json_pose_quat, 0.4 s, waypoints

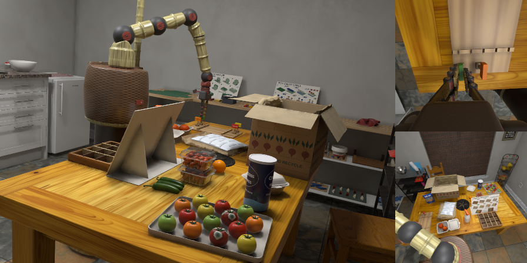R 318 536 855, -1 -1 -100, 15 -99 1, 11. Base. Camera 1622 -1582 1302, -52 83 -22, 83 55 11
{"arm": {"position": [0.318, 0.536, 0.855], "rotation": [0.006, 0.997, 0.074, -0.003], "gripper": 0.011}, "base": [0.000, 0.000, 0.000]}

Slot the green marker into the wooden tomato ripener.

{"arm": {"position": [0.319, 0.532, 0.924], "rotation": [0.005, 0.997, 0.071, -0.003], "gripper": 0.000}}
